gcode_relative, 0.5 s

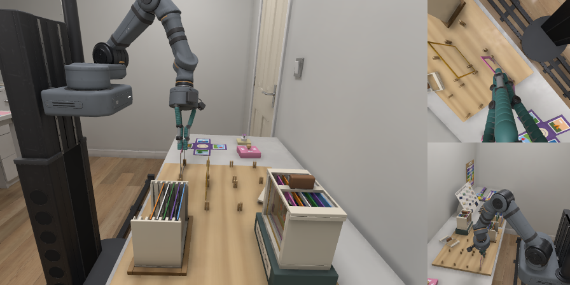R 389 -81 116, 0 -38 -93, -100 1 0, 7. Base. Camera 472 -834 398, 3 94 -33, 100 -2 4

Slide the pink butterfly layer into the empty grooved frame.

G91 G1 X-0.5 Y-1.5 Z58.0 A0.0 B0.0 C0.0 S0.5
